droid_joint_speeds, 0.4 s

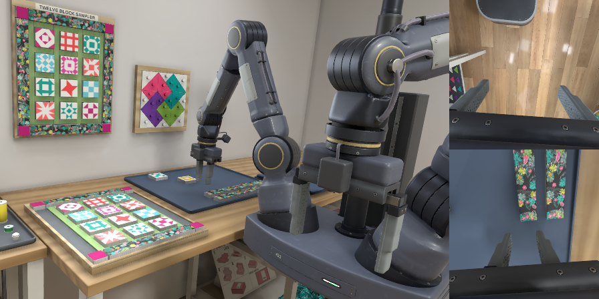R joints 69 5 -31 118 10 38 -108, 21 -531 70, 1 0 -100, -2 100 0, 38. L joints -16 15 1 100 -20 72 25, 415 163 229, 0 0 -100, 0 100 0, 110. Torso joints 503. Base. Camera 829 351 421, -70 -69 -19, -71 70 9

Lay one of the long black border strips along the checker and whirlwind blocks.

[0.65, 0.18, -0.17, -0.02, 0.59, 0.05, -1.20, 0.65, 0.00, 0.00, 0.00, 0.00, 0.00, 0.00, 0.00, 0.00, 0.000, 0.000, 0.000, 0.000]
